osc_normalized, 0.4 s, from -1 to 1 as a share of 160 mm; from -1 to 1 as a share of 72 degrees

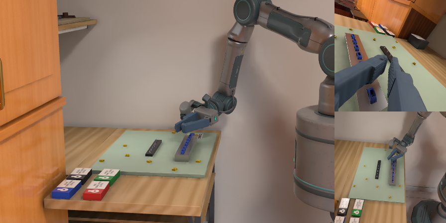R 589 0 75, 31 92 -23, 95 -29 11, 8. Base. Camera -243 1725 536, 44 -87 -21, -89 -45 -1

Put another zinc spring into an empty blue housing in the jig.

[0.302, 0.341, -0.092, 0.006, 0.004, 0.156, 0.80, 0.000, 0.000, 0.000]
